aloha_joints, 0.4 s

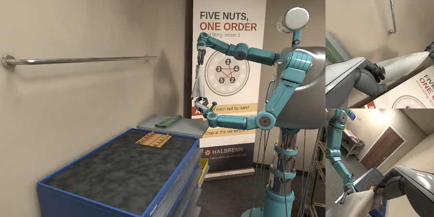R joints 99 -3 -38 21 93 -97 -65, 549 2 1382, -3 24 -97, -11 96 24, 0, tips 11 48 122, 21 47 124, 3 57 127. L joints 17 1 -6 72 119 -49 -7, 517 41 1150, 0 -93 37, -100 0 0, 14, tips 15 -34 124, 22 -61 125, 4 -64 125. Torso joints 489. Base. Camera 181 1424 1439, 40 -88 -24, -91 -42 -1
[0.293, 0.019, -0.113, 1.256, 2.078, -0.852, -0.117, 0.14, 0.015, -0.034, 0.124, 0.022, -0.061, 0.125, 0.004, -0.064, 0.125, 1.734, -0.059, -0.668, 0.368, 1.619, -1.687, -1.128, 0.00, 0.011, 0.048, 0.122, 0.021, 0.047, 0.124, 0.003, 0.057, 0.127, 0.489, 0.000, 0.000, 0.000]

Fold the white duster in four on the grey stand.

[0.293, 0.018, -0.113, 1.256, 2.078, -0.852, -0.117, 0.07, 0.015, -0.040, 0.123, 0.021, -0.057, 0.125, 0.004, -0.059, 0.125, 1.734, -0.058, -0.668, 0.369, 1.619, -1.687, -1.127, 0.00, 0.016, 0.056, 0.120, 0.020, 0.044, 0.122, 0.005, 0.049, 0.124, 0.489, 0.000, 0.000, 0.000]
